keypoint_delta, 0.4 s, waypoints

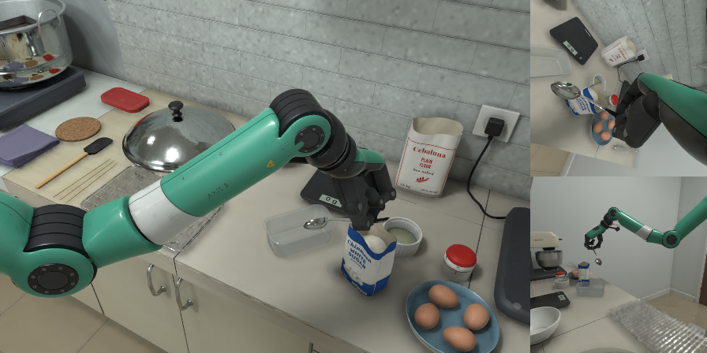R 191 517 518, 36 88 -31, 61 3 79, 0, tips 24 44 134, 27 67 136, 9 55 88. Camera 754, 0 63 78, 100 -1 0

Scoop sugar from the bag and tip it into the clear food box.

R523474526537457460544458466t501504498i500497499m500500500
